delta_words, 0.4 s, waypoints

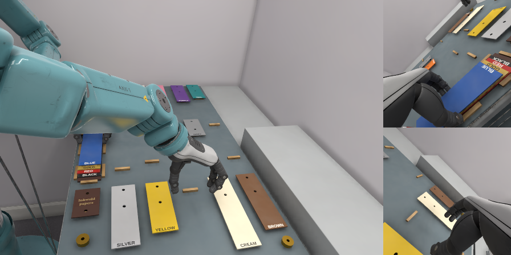R 45 408 424, 0 100 0, 97 0 24, 64, tips 15 7 125, 21 87 126, 4 87 125. L -245 477 661, -1 100 0, -97 -1 -24, 52, tips 16 -12 125, 22 -79 126, 4 -79 125. Base. Camera 512, 5 52 85, 99 -10 0

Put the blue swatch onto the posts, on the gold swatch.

R open 1t500500500i500500500m500499500 L down 2 tipaway 0 close 1t500500500i500500500m500500500
